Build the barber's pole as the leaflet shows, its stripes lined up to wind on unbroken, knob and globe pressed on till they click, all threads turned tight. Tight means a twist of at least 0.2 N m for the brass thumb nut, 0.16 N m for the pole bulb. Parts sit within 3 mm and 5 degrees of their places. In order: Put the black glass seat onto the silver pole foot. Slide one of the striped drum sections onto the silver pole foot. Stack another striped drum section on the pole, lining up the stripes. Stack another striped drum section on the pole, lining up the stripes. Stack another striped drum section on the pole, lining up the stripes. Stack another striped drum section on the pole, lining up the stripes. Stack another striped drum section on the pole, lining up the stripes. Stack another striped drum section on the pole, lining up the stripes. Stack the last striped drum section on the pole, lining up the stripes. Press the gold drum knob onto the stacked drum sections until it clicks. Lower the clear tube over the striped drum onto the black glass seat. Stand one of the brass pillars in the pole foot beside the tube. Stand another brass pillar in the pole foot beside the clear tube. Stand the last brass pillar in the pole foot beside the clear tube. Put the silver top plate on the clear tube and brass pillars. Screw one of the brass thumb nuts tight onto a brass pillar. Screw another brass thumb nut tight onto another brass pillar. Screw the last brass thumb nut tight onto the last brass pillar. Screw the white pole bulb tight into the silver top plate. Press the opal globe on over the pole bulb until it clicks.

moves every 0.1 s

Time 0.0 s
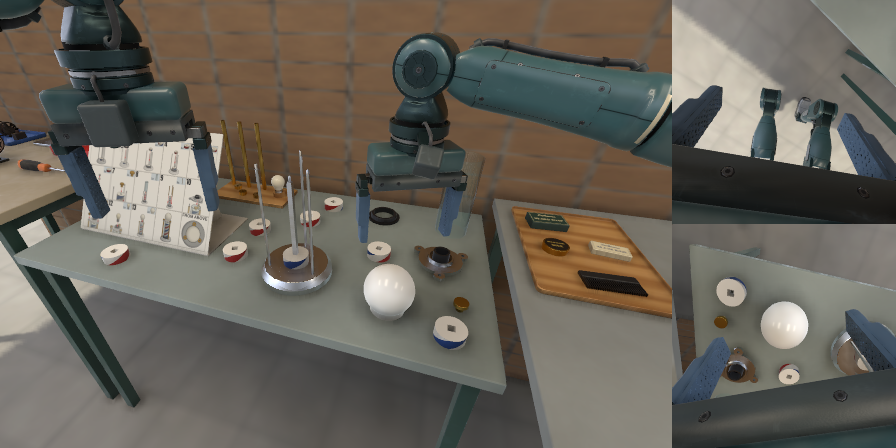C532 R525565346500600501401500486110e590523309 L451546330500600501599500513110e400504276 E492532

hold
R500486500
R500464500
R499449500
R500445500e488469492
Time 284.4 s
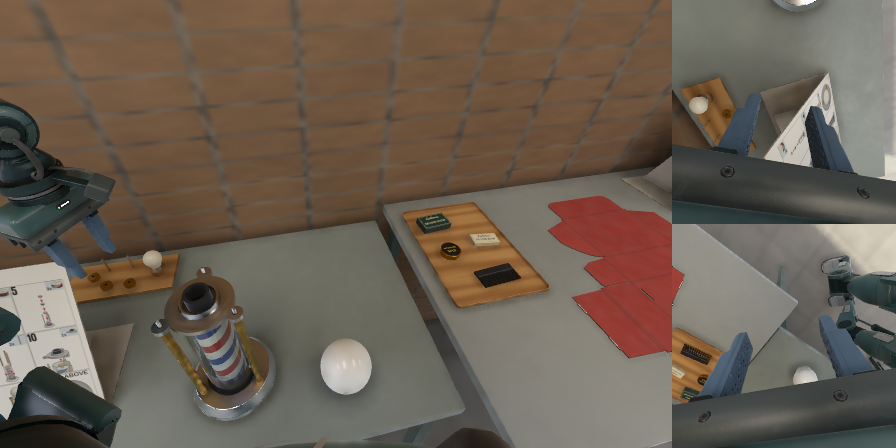C541 R601564270500600500454500411064e604482200 L408594333500600501469501405044e373541267 E522541

hold
hold
B499501498
B494505493
B488510486
B482515478
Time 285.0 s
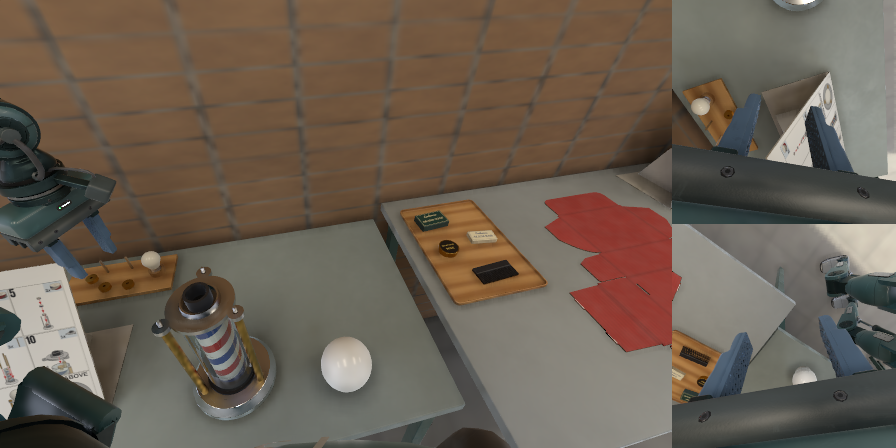C541 R601564270500600500454500411064e604482200 L408593333500600501469501405044e373541266 E522541

B476520470
B470526463
B466530457
B462533453
B460536449
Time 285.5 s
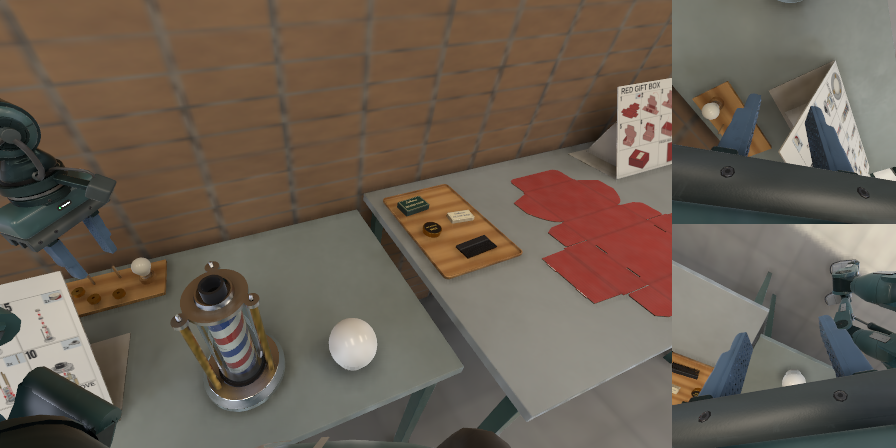C541 R601564270500600500454500411064e604482200 L409594333500600501469501405044e373541267 E522541

B457538446
B456539444
B456540444
B456540444
B457539445
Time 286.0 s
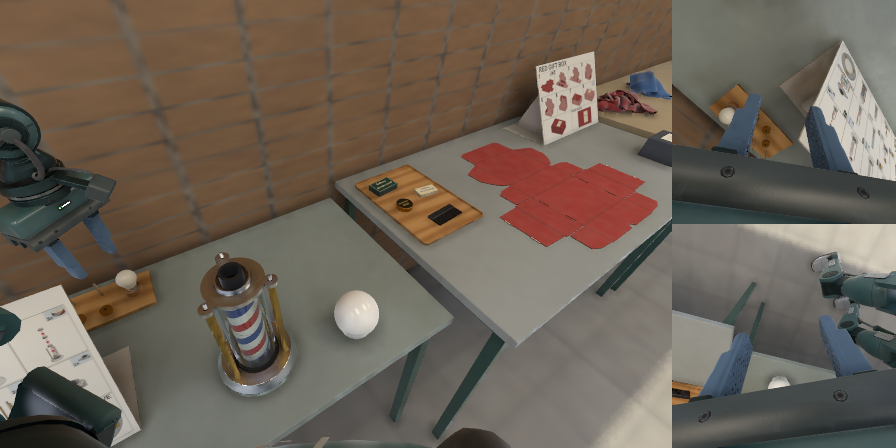C541 R601564270500600500454500411064e604482200 L409593334500600501469501405044e373541267 E522541

B459537448
B462534451
B465530456
B469527461
B474522469
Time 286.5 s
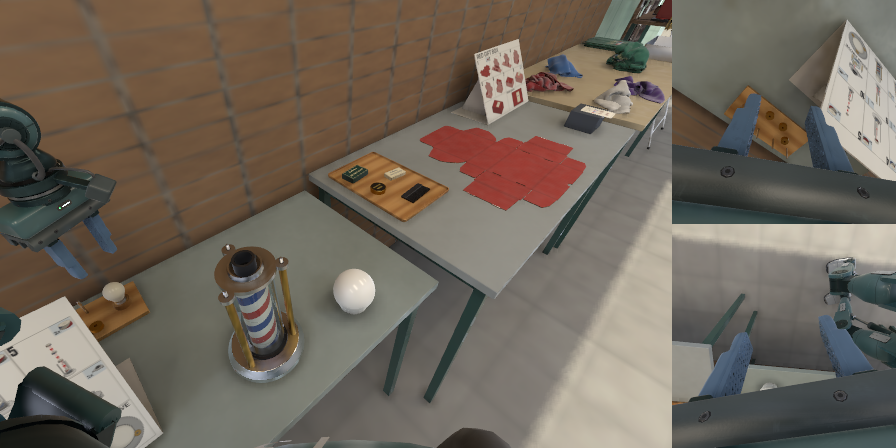C541 R601564270500600500454500411064e604482200 L409593334500600501469501405044e373541267 E522541

B480517475
B486512482
B493507490
hold
hold
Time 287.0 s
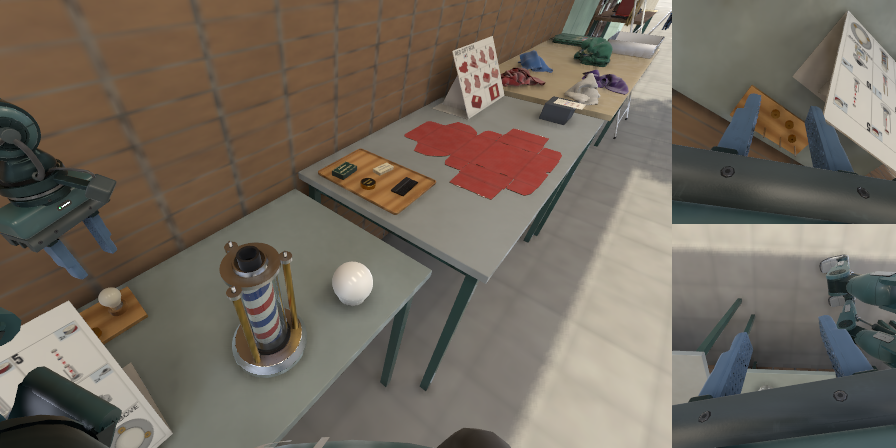C541 R601564270500600500454500411064e605482200 L409594334500600501469501405044e373541267 E522541

hold
hold
hold
hold
hold
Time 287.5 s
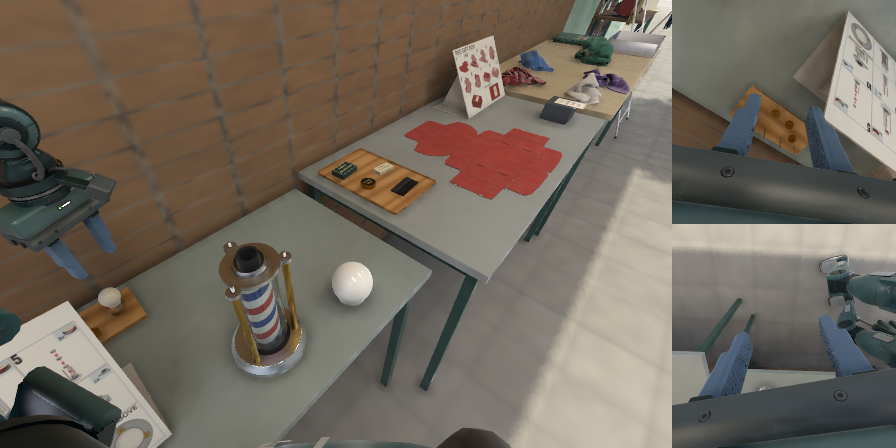C541 R601564270500600500454500411064e604482200 L409594333500600501469501405044e373541267 E522541

L487500503500492500500
L472501506500483500500
L459508508500472500500
L454518509500465500500
L459533509500463500500e499502499
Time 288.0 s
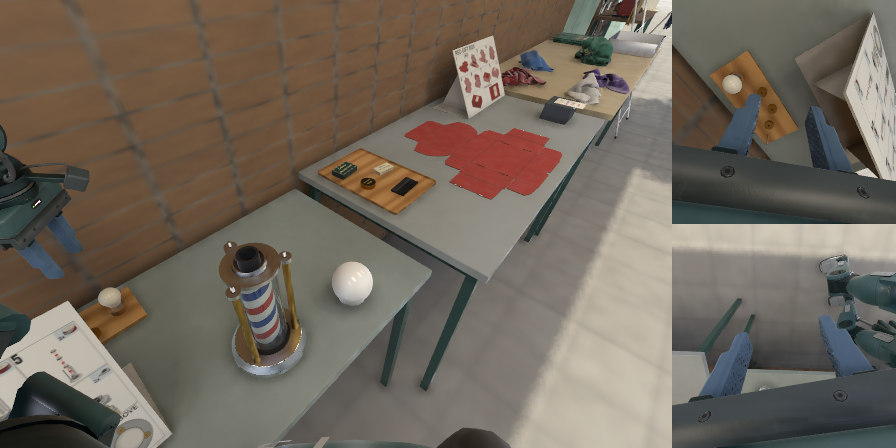C541 R601564270500600500454500411064e604482200 L391599337500600501512501401044e373540264 E522541

L469546508500464500500
L475552507500465500500
L475554505499465500500
L476553505500466501500
L476553506500466501500
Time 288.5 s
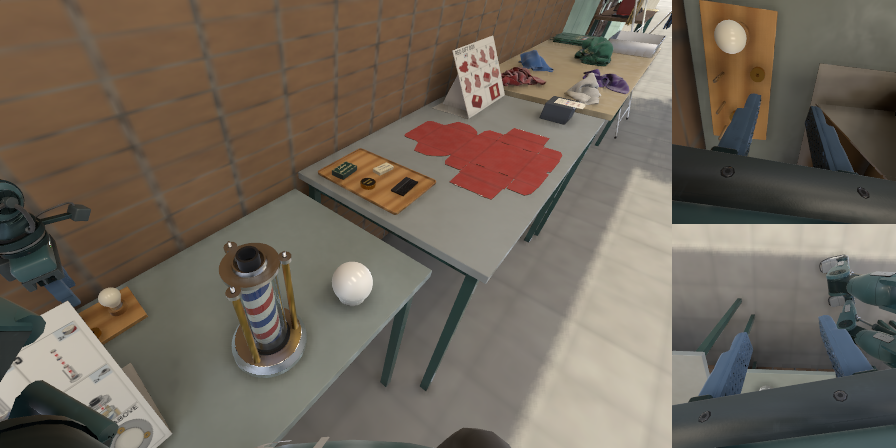C541 R601564270500600500454500411064e604482200 L377626340500600500569500428044e374541271 E522541

L476553506500466500500
L477551506500467500500
L481540504500473501500
L487528503500481501500
L494514502501491500500
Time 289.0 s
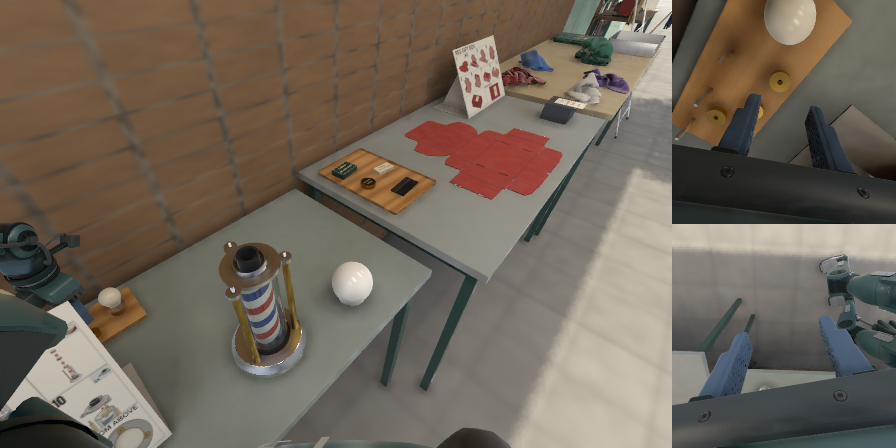C541 R601564270500600500454500411064e604482200 L368648343500600499595500468044e378544286 E522541

L498504501501497500500
hold
hold
hold
hold
L499514501500501501500
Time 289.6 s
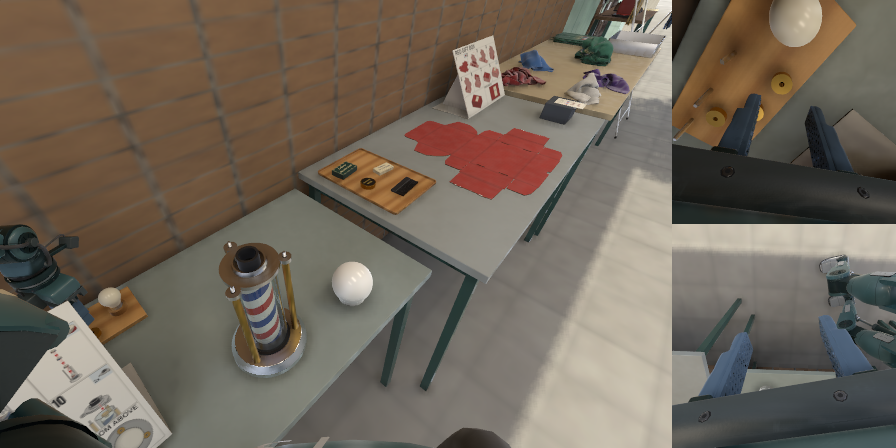C541 R601564270500600500454500411064e604482200 L368648343500600500595500469044e379545286 E522541

L498527502500501501497
L499530502
L499525501501500500496
L500522500
L500520500
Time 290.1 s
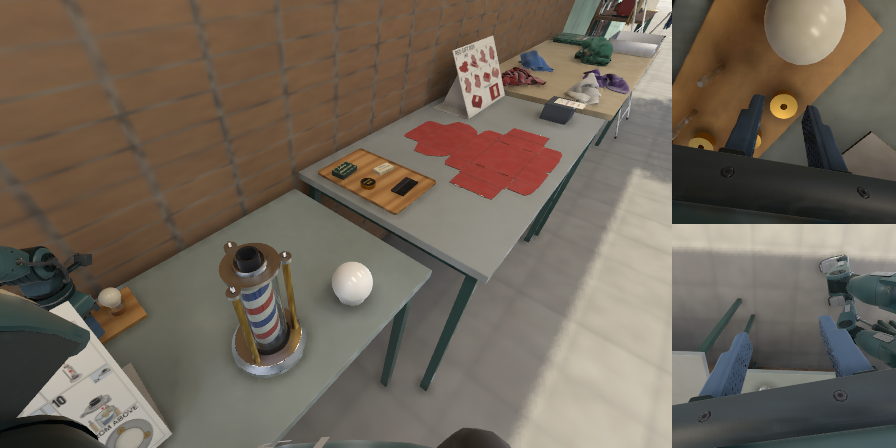C541 R601564270500600500454500411064e604482200 L367663344500600501595500468037e384550296 E522541

L500513500
hold
hold
L500499500500500500485
hold
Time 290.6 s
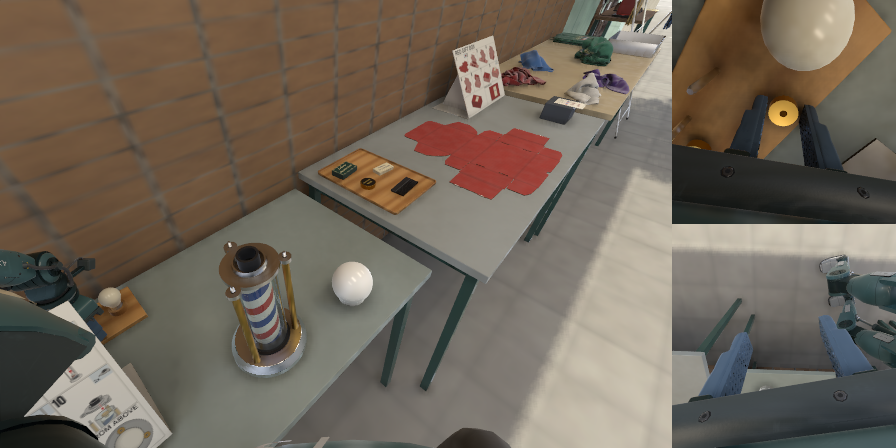C541 R601564270500600500454500411064e604482200 L367665344500600501595501468027e385553298 E522541

hold
hold
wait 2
L500489500
L502476500500501500500
L511460501500506500500
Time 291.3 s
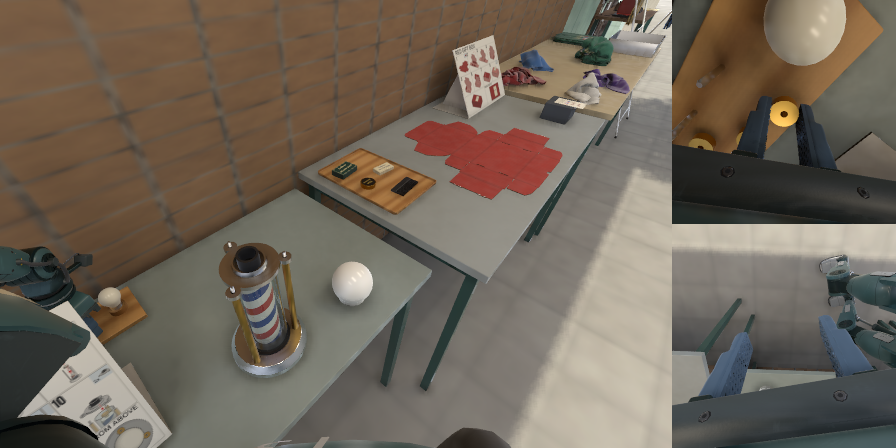C541 R601564270500600500454500411064e604482200 L367660343500600501595501468025e383549295 E522541

L521448501499513500500
L527441501499517500500
L530439501500519500500
L531439501500519500500
L531440501499519500500
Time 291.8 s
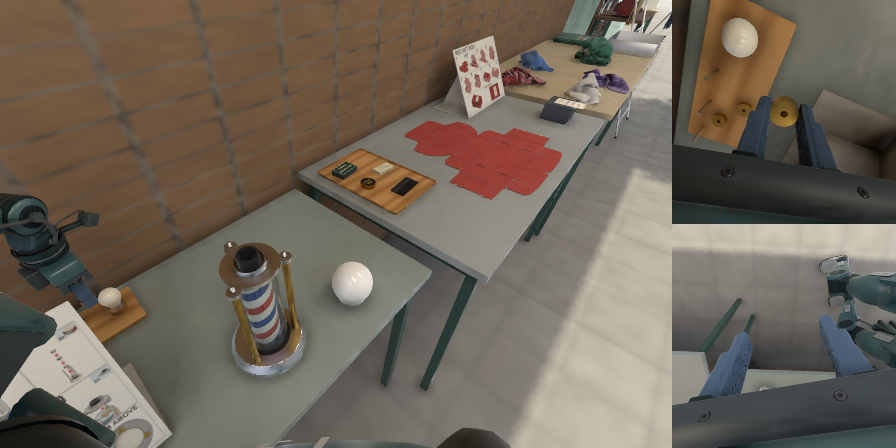C541 R601564270500600500454500411064e604482200 L381630344499600501581501442025e375541276 E522541

L531440501499519499500
L533441501499520499500
L539444501499521499500
L545450501499522499500
L554460501499522499500
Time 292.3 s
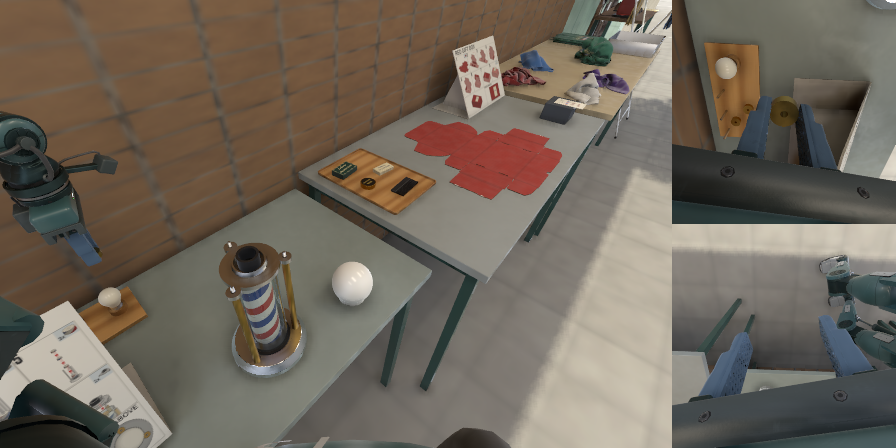C541 R601564270500600500454500411064e604482200 L399599345499600501555501417025e374540274 E522541

L561469501499522500500
L565481501499522500500
L567491501499521499500
L568497501499520499500
L568500501499519500500
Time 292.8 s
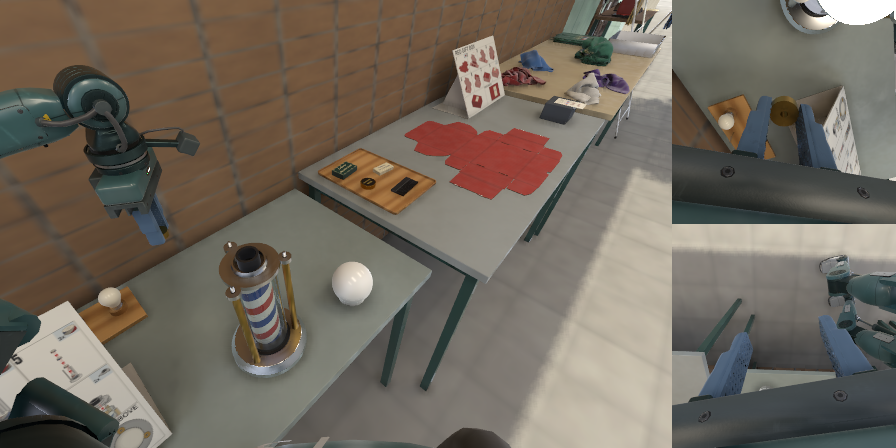C541 R601564270500600500454500411064e604482200 L433590345499600500520500402025e381542292 E522541

Re500500499 L568501501499519500500e530500547
L568501501500519499500e535497546
L568499502500519499500e540497545
L565500501500518499500e545500542
L552500501500514500500e538499531
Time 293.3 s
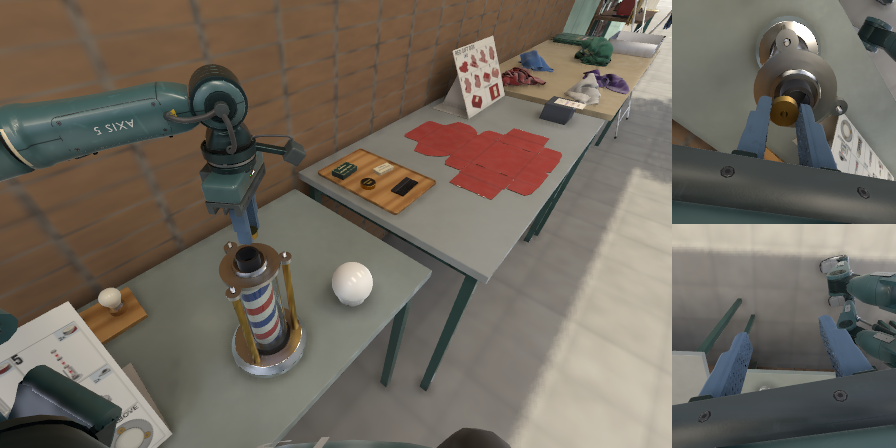C541 R601564270500600500454500411064e604482200 L469590346499600500485500401025e401542316 E522541

L536500501500510500500
L518500500500506499500
L505500500500502499500
L500500500
hold
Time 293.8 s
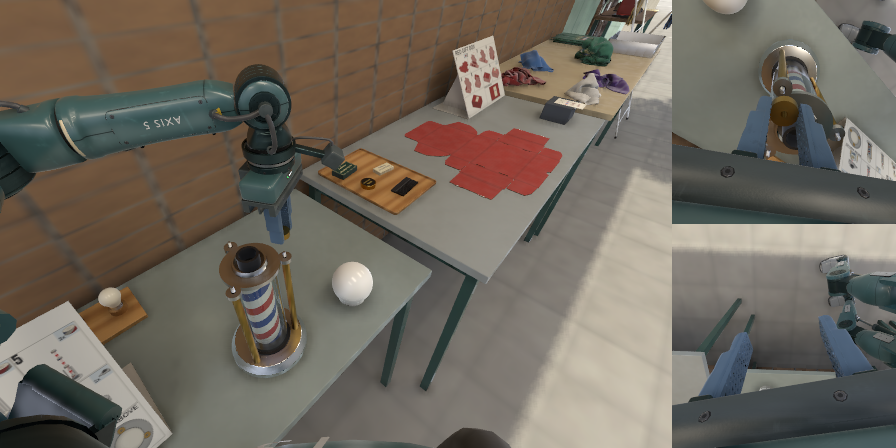C541 R601564270500600500454500411064e604482200 L479590346499600500475500403025e409542322 E522541

L500502500
L499514501
L498526501501499499500
L498521501
hold
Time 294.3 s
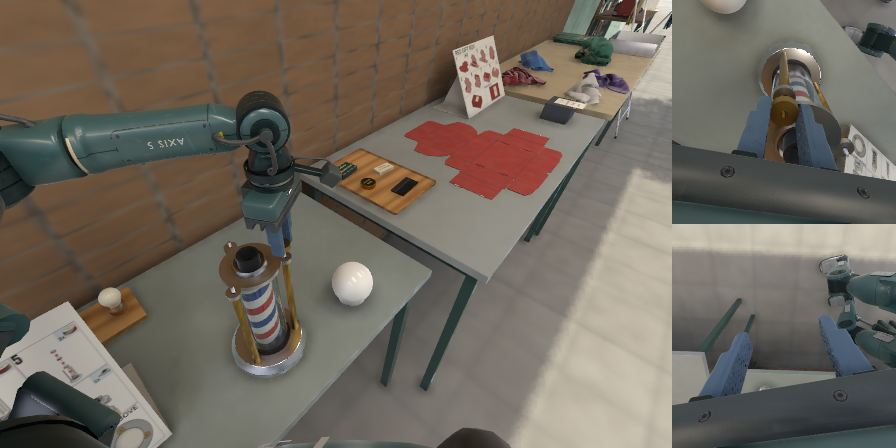C541 R601564270500600500454500411064e604482200 L479598346500600501476501403025e408544321 E522541

hold
hold
L500500500
L500501500
L500503500
L500505500
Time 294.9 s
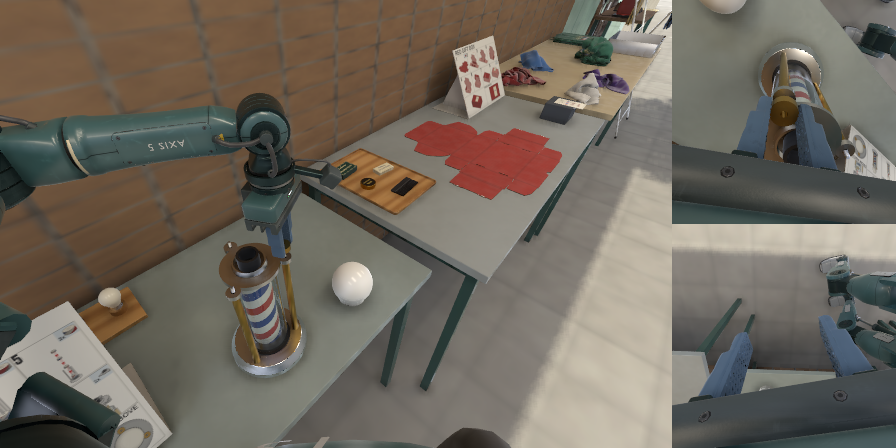C541 R601564270500600500454500411064e604482200 L479599346500600501476501403025e408545321 E522541

L500505500
L500505500
L500506500
L500506500
hold
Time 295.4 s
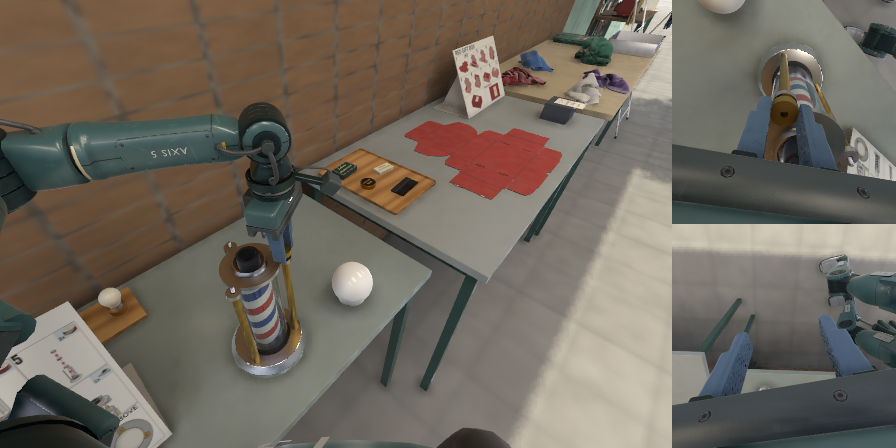C541 R601564270500600500454500411064e604482200 L479601346500600501476501403025e408546321 E522541

hold
L500501500500523500500
L500502501500547500500
L500502501500558500500
L500502501500560500500e499497500
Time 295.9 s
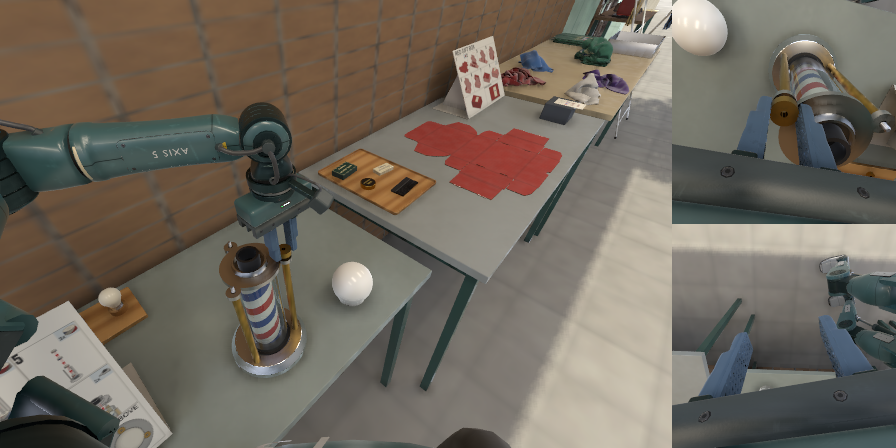C541 R601564270500600500454500411064e604482201 L479601347500600500423501436025e408546321 E522541

L500502500500560500500
L500502500500560500500
L500502500500560500500
L499502500500559500500
L499502500500559500500e500498500
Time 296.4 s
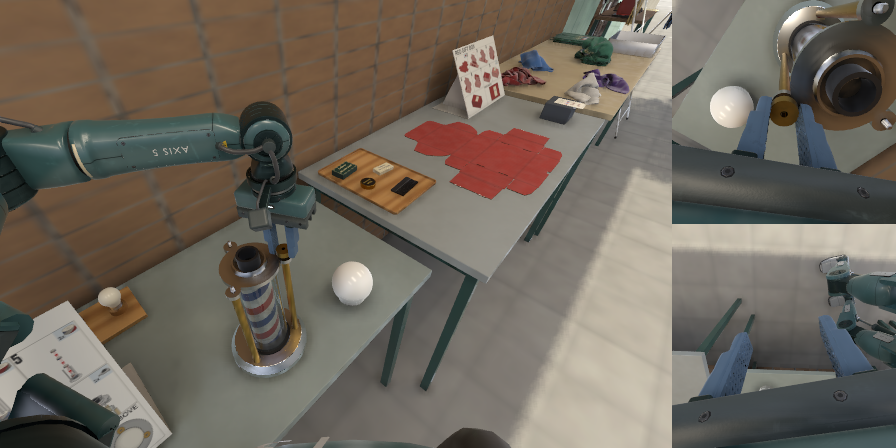C541 R601564270500600500454500411064e604482200 L479601347500600500407500538025e408545321 E522541

L499502500500559500500
L499502500500559500500
L499502500500557500500
L499502501500544500500
L499502501500529500500
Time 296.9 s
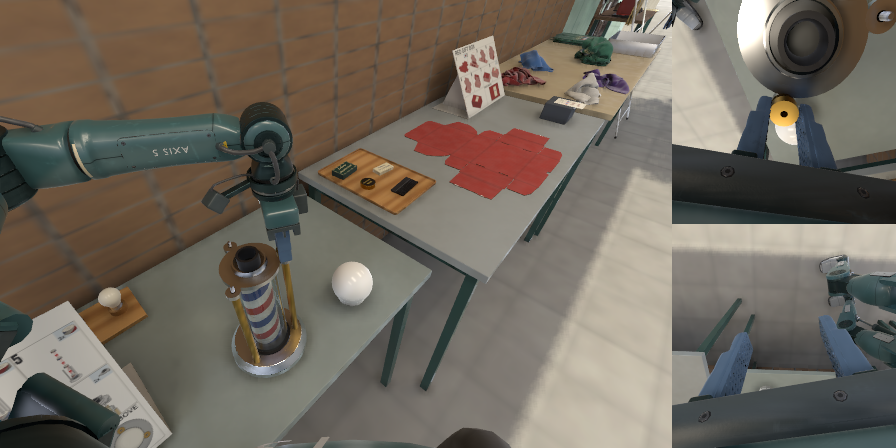C541 R601564270500600500454500411064e604482200 L479601347500600500474500596025e408545322 E522541

L499502501500522500500
L499502501500520500500
L499502501500520500500e500497500
L499502501500522500500
L499502501500536500500
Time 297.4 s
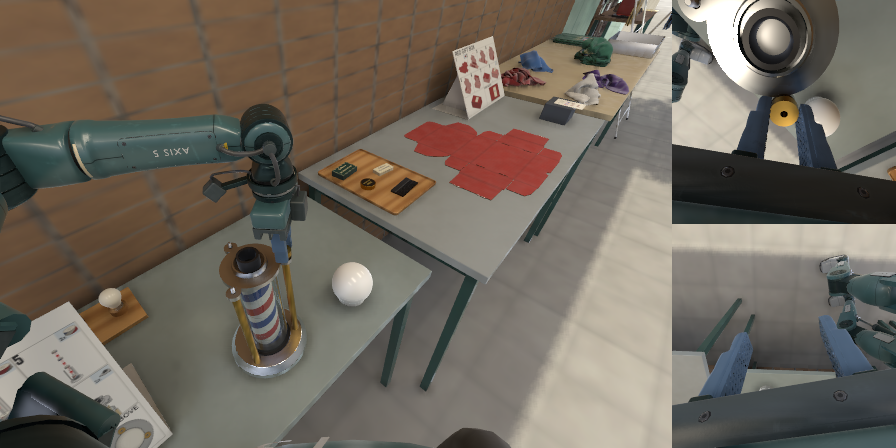C541 R601565270500600500454500411064e604482201 L479602347500600500513500599025e408545322 E522541

L499502501500550500500
L499502501500557500500
L499502501500559500500
L499502501500560500500e499496500
L499502501500560500500
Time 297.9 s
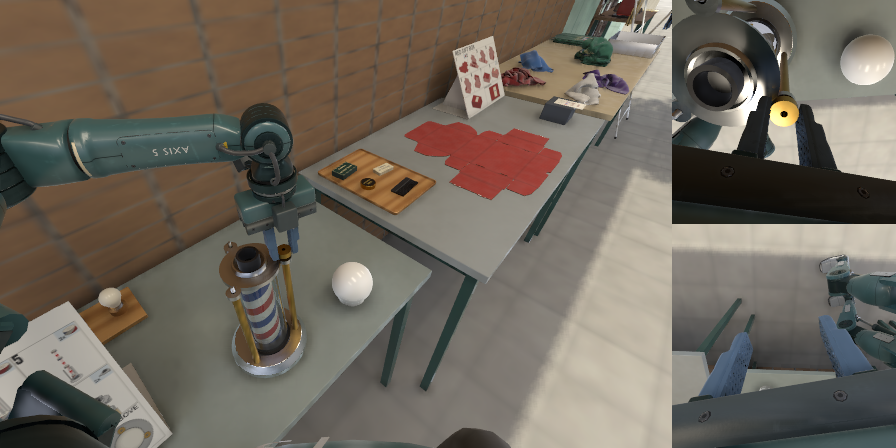C541 R601564270500600500454500411064e604482201 L479601347500600501592500539025e408544322 E522541

L499502501500559500500
L499502501500559499500
L499502501500560499500
L499502501500560500500
L500502501500559500500
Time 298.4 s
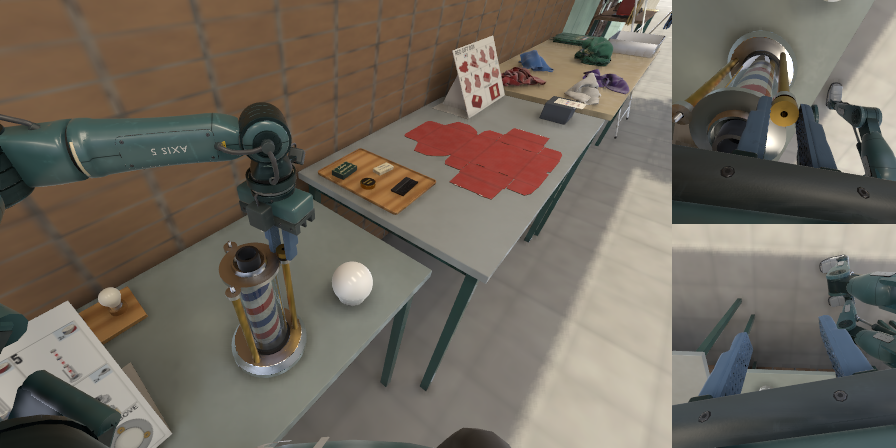C541 R601564270500600500454500411064e604482200 L479601347500600500578500438025e408544321 E522541

L500502501501555500500e499496500
L500502501501536500500
hold
hold
hold
L500500500
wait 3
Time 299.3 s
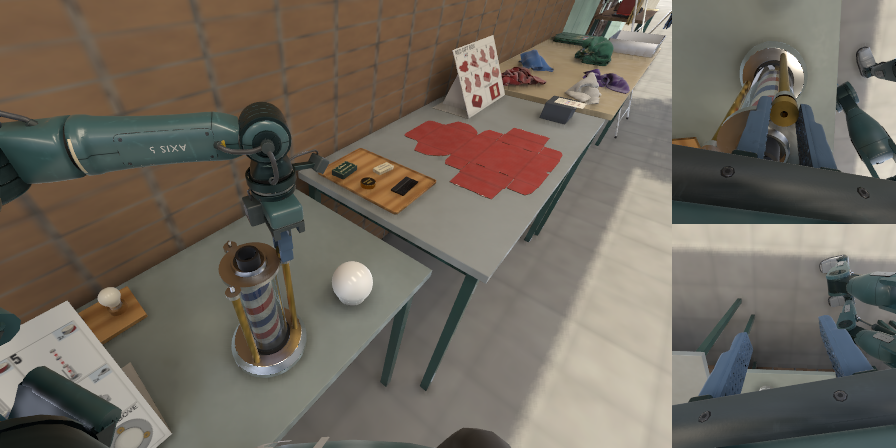C541 R601564270500600500454500411064e604482200 L479601346500600501546501411025e408543321 E522541

L500500500500500500507
hold
hold
hold
L500500501500491500500
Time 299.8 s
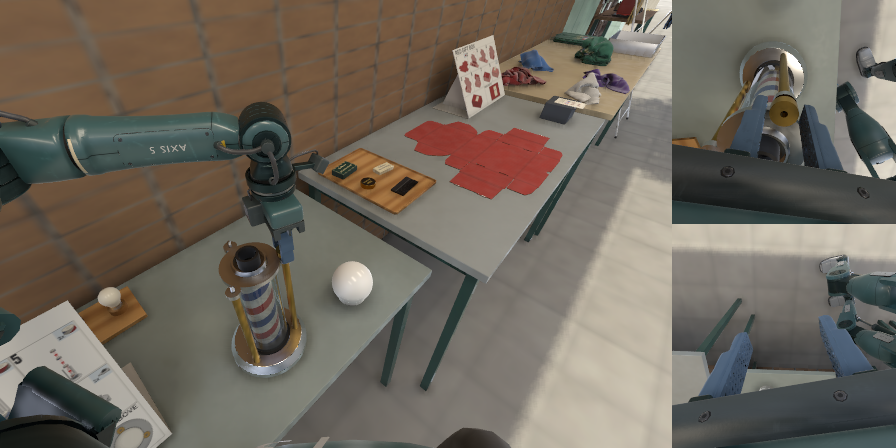C541 R601564270500600500454500411064e604482200 L479601346500600501546501411032e408543321 E522541

L500499501500470500500
L500498501500451500500
L500498500500443500500
L500499500499442500500
L500500500499441500500e499498500
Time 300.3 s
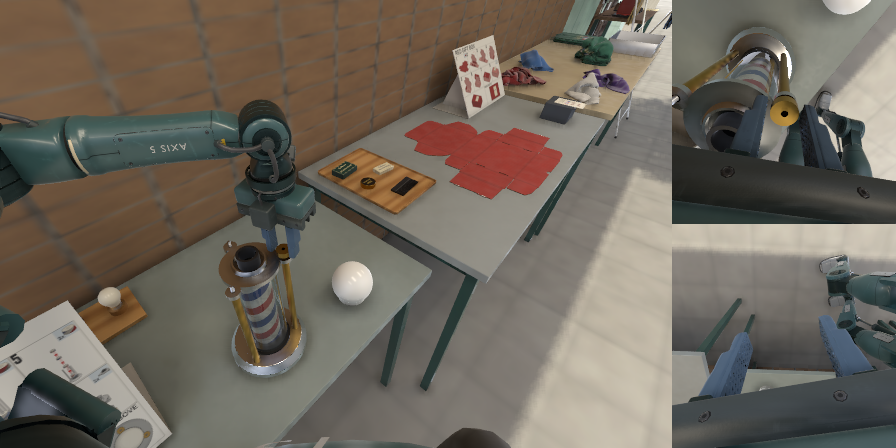C541 R601564270500600500454500411064e604482200 L479601347500600501596500472032e408544321 E522541

L500500500500441500500
L500500500500442500500
L500500500500442500500
L500500500500442500500
L500500500500442500500e499497500
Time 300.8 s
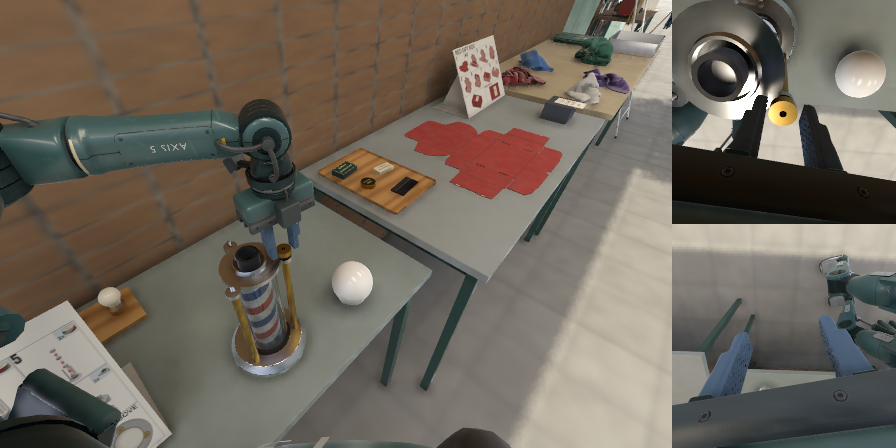C541 R601564270500600500454500411064e604482200 L479600347500600501571499571032e408544321 E522541

L500500500500442500500
L500500500500441500500
L500500500500442500500
L500500500500442500500
L500500500500441500500
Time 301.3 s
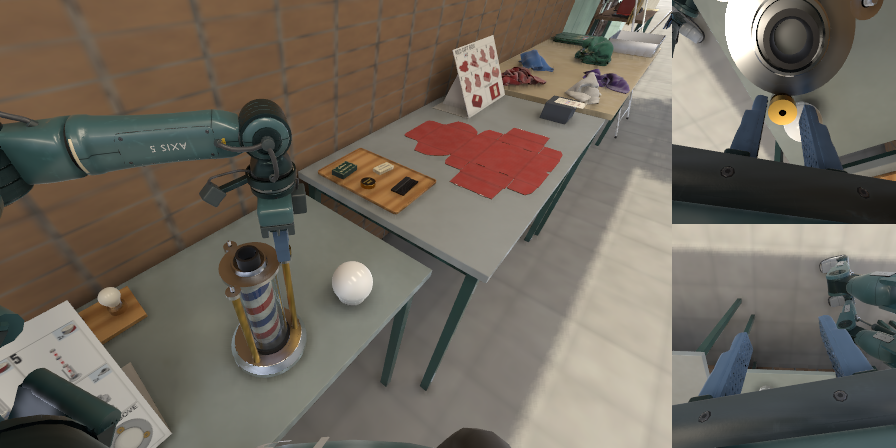C541 R601564270500600500454500411064e604482200 L479600347500600501472499596032e408544321 E522541

L500500500500442500500e500500500
L500500500500442500500
L500500500500441500500
L500501500500442500500e499498500
L500500500500442500500
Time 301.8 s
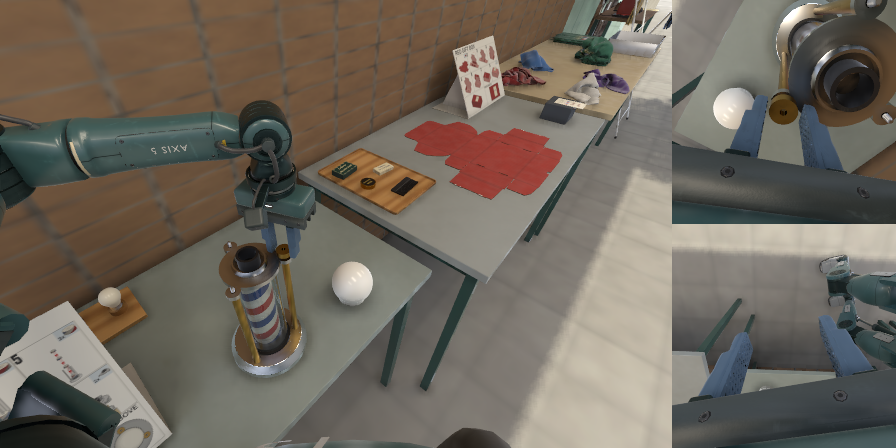C541 R601564270500600500454500411064e604482200 L479601347500600501403500523032e408544321 E522541

L500500500500442500500
L500500500500441500500
L500500500500441500500
L500500500500442500500
L500500500500442500500e499497500
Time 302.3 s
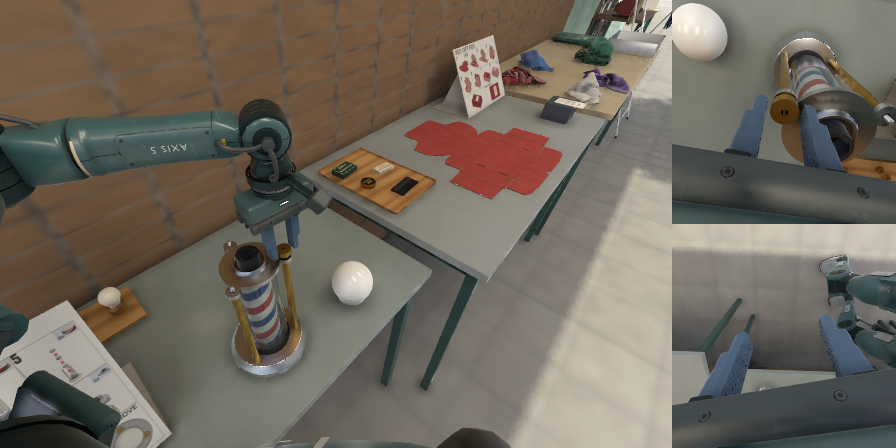C541 R601564270500600500454500411064e604482200 L479600347500600501433501426032e408544321 E522541

L500500500500448500500
L500499500500462500500
L500500500499473500500
L500500500499477500500
L500500500500478500500
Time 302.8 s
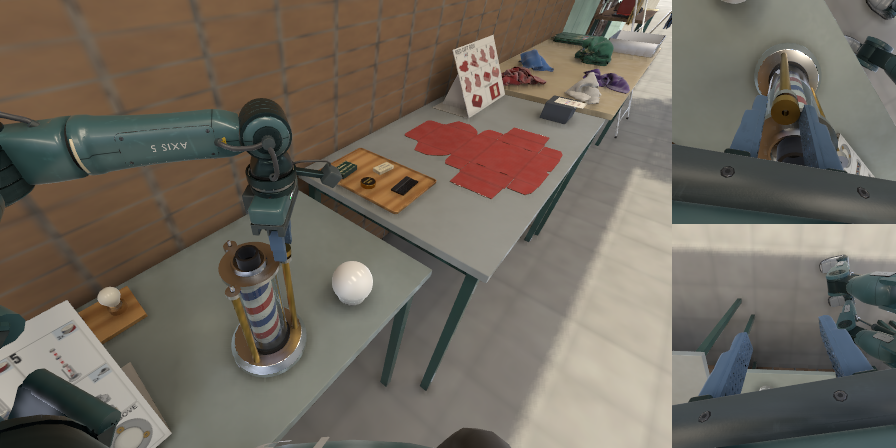C541 R601563270500600500454500411064e604482200 L479600347500600500495500400032e408544321 E522541

L500500500500480500500e500514499
L500502500500487500500
L500505500500495500491e500513499
Le499507499
hold
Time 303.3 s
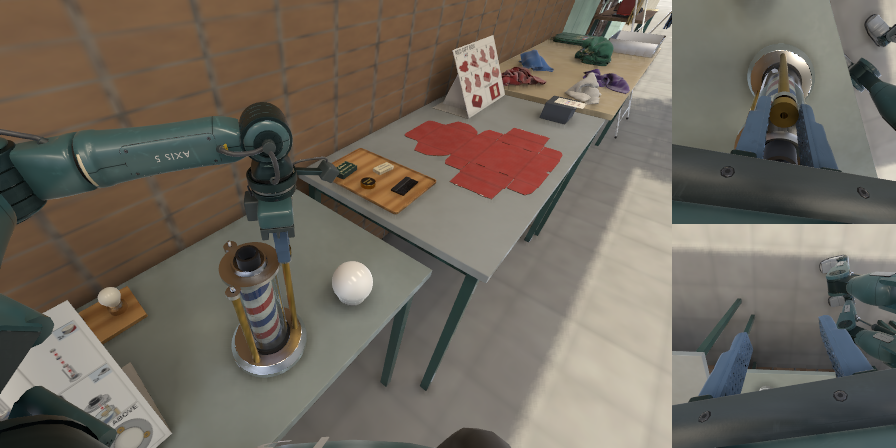C541 R601564270500600500454500411064e604482200 L479601347500600500515500401025e408549321 E522541

hold
L500500501500503500500
L500500501500522500500
L500500501501545500500
L500500501501558500500
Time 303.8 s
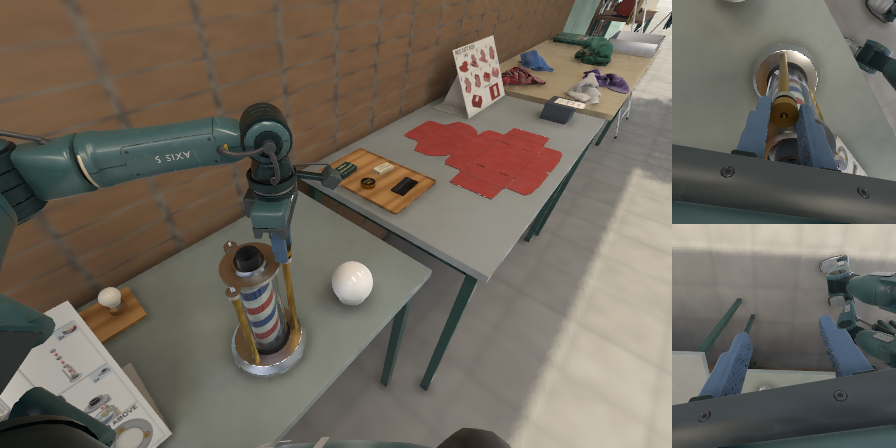C541 R601564270500600500454500411064e604482200 L479602347500600500483500401025e408550321 E522541

L500500501500559500500
L500500501500546500500
L500500501500530500500
L500500501500522500500
L500500501500520500500
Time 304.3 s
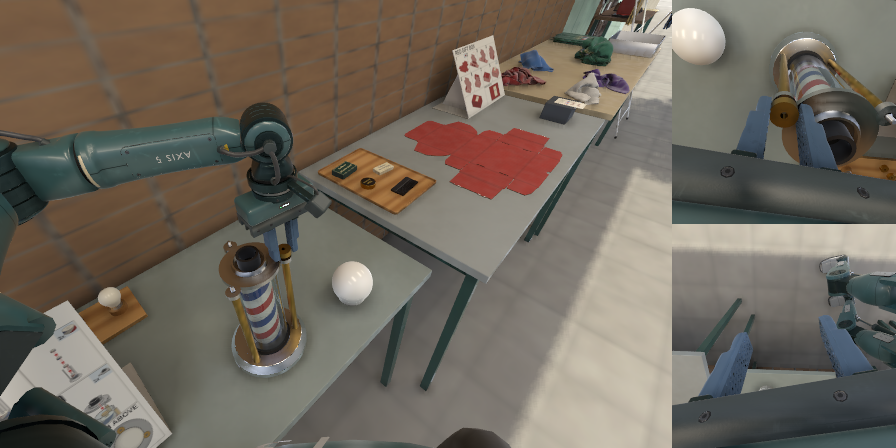C541 R601564270500600500454500411064e604482200 L479602347500600500421500439025e408550321 E522541

L500500501501520499500
L500501501501522499500
L500500501500535500500e499497500
L500500501500548500500
L500500501500544500500
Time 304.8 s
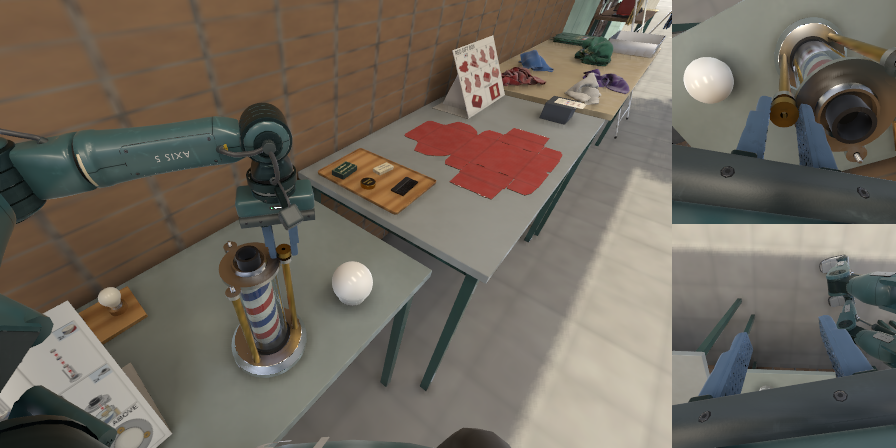C541 R601564270500600500454500411064e604482200 L479602347500600500400500491025e408549321 E522541

L500500501501530500500
L500500500501522500500
L500500500500520500500
L500501500500520500500
L499501500500522500500
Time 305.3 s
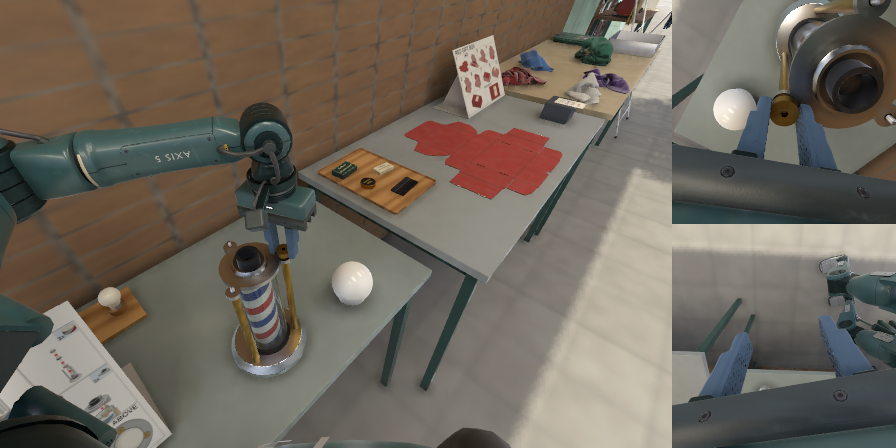C541 R601564270500600500454500411064e604482200 L479602347500600501407500537025e408549321 E522541

L499501500500535500500
L499501500500549500500e499495500
L499501500500558500500
L499501500500560500500
L499501500500560500500
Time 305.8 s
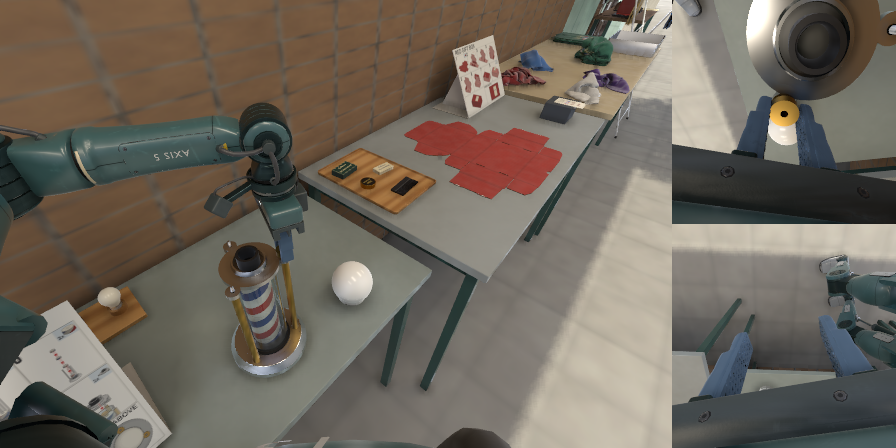C541 R601564270500600500454500411064e604482200 L479602347500600501468500595025e408548321 E522541

L499501500500561500500
L498501501500560500500
L498501501500560500500
L498501501501560500500e500496500
L499501502501560500500
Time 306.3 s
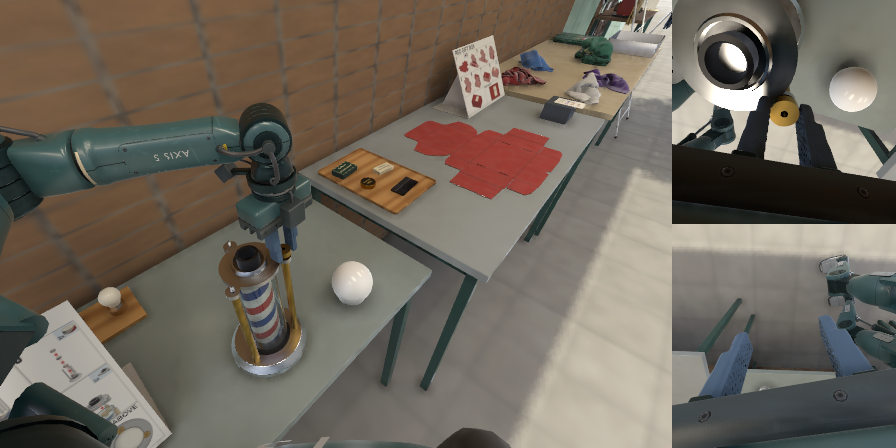C541 R601564270500600500454500411064e604482200 L479602346501600500570499572025e408548321 E522541

L499501502500561500500
L499501502500561500500
L499501502501561500500
L499501502501558500500
L500501502501546500500
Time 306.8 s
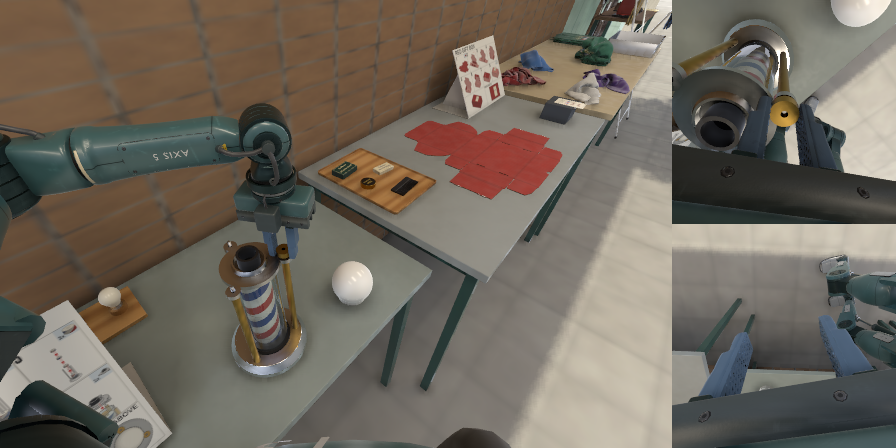C541 R601564270500600500454500411064e604482200 L479602346500600500596500470025e408548321 E522541

L500501502501530500500
L500501502501522500500
L500501502500520500500e499496500
L500501502500520500500
L500501502501519500500
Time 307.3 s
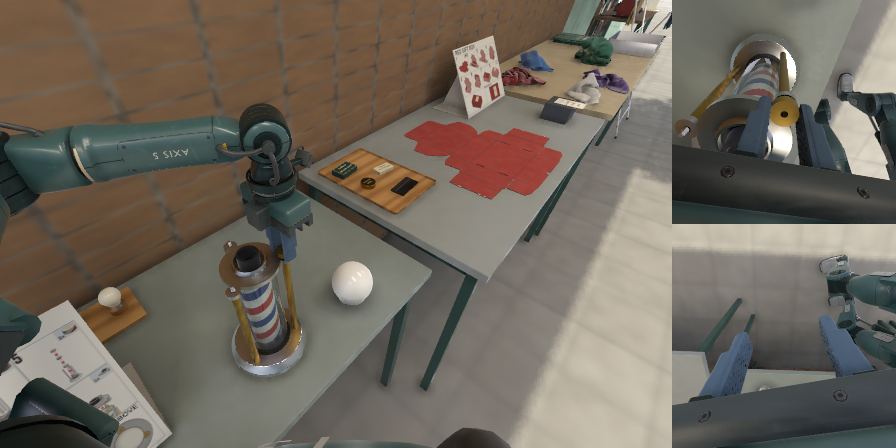C541 R601564270500600500454500411064e604482200 L479602346500600500572500431025e408547321 E522541

L500501502501512500500
hold
hold
L500500500500500500500
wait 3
L500500501500500500507
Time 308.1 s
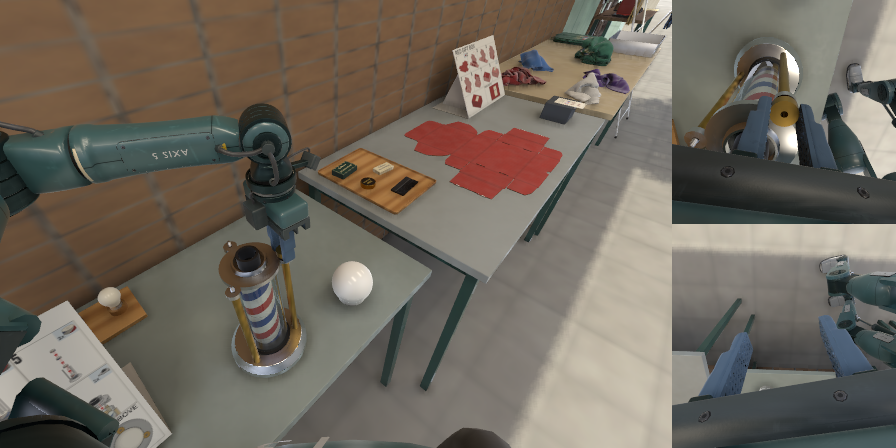C541 R601564270500600500454500411064e604482200 L478602346500600500564500423025e408547321 E522541

hold
hold
hold
L500500499500499500500
L500499500500482500500
L500496501500458500500
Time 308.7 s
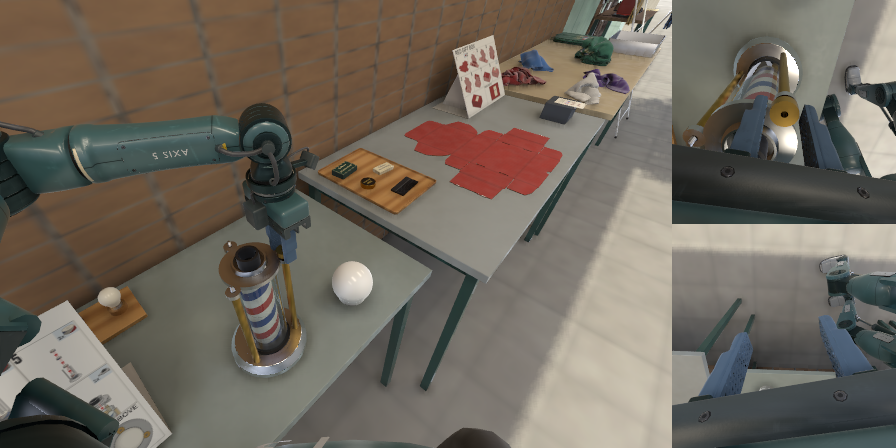C541 R601564270500600500454500411064e604482200 L478602346500600500571500430032e408547321 E522541

L500496501500444500500
L501498500500440500500
L501500500500439500500
L500500500500439500500e500499500
L500500500500439500500
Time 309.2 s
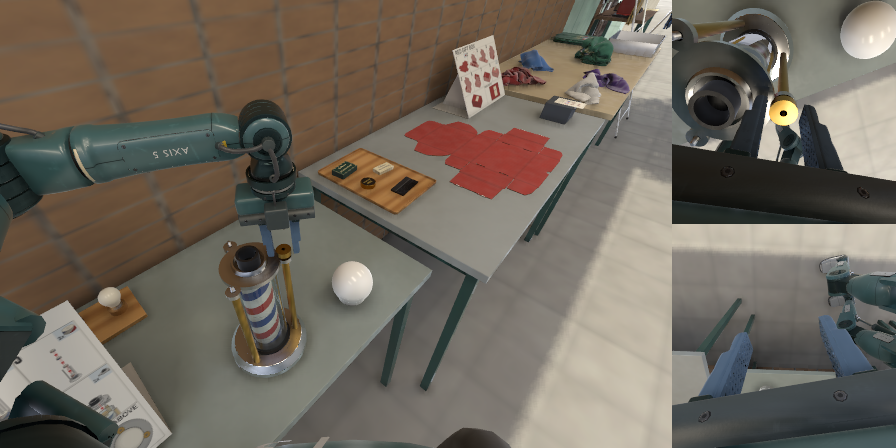C541 R601564270500600500454500411064e604482200 L479601347500600500596500529032e408547321 E522541

L500500500500440500500
L500500500500440500500
L500500500500439500500
L500500500500440500500e499497500
L500500500500440500500
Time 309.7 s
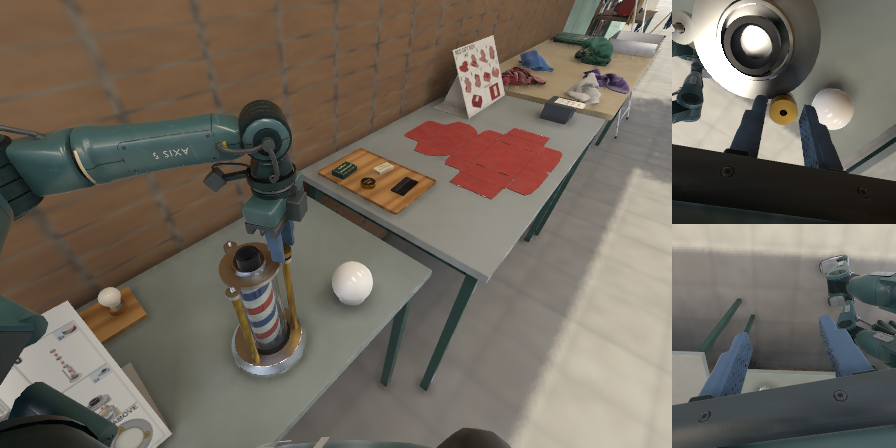C541 R601564270500600500454500411064e604482200 L479601347500600501518499598032e408547321 E522541

L500500500500440500500
L500500500500440500500
L500500500500440500500
L500500500500439500500
L500500500500439500500
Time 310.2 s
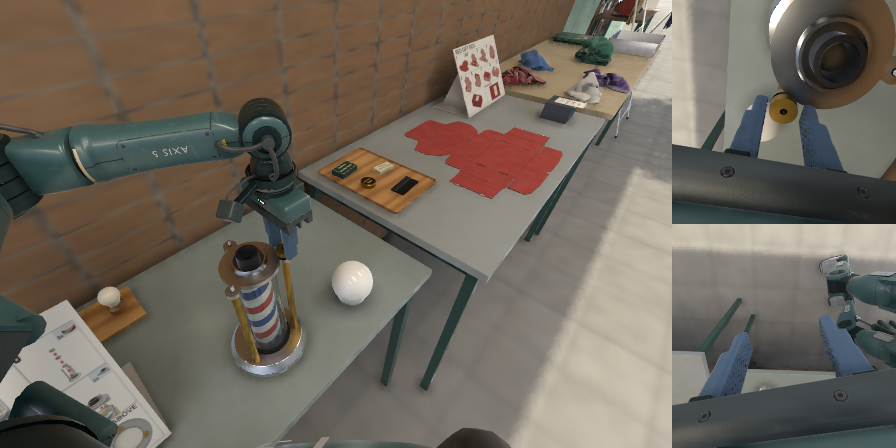C541 R601563270500600500454500411064e604482200 L479600347500600501421500561032e408548321 E522541

L500500500500439500500
L500500500500440500500e500499500
L500500500500440500500
L500500500500440500500
L500500500500439500500
